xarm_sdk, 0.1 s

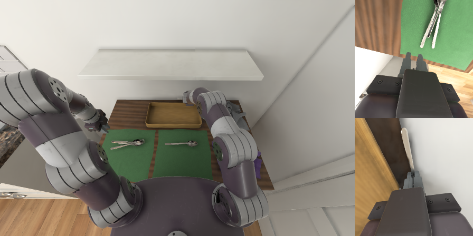R 701 -93 33, 70 -14 -70, 71 1 70, 6. L 391 381 110, 13 0 -99, -99 0 -13, 18. Base. Head 0 52. Camera 18 1 687, 61 0 -79, 0 -100 0
right.set_servo_cartesian([700.7, -92.7, 33.4, 135.1, 5.8, 84.8])
right.set_gripper_position(58)
left.set_servo_cartesian([390.6, 380.7, 110.1, -172.5, -0.1, -90.0])
left.set_gripper_position(163)
base.move(0.0, 0.0, 0.0)
head.move(0.0, 52.1)

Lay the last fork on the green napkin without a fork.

right.set_servo_cartesian([697.7, -91.9, 45.1, 129.7, 6.0, 83.4])
right.set_gripper_position(46)
left.set_servo_cartesian([390.4, 380.7, 110.2, -172.5, -0.1, -90.0])
base.move(0.1, -0.1, 0.0)
